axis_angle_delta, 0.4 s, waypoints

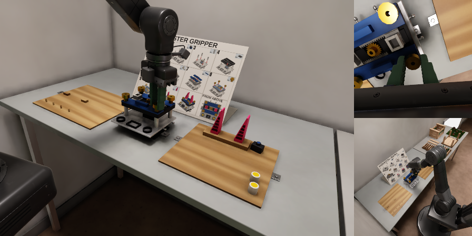R 458 -249 111, 0 0 -100, -52 -85 0, 25. Base. Camera -116 -477 399, 85 24 -47, 31 -95 7

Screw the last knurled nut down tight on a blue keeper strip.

position: 0.0 0.0 0.0; rotation: -0.01 -0.01 -1.00 51.9; gripper: 0.0
base: 0.0 0.0 0.0
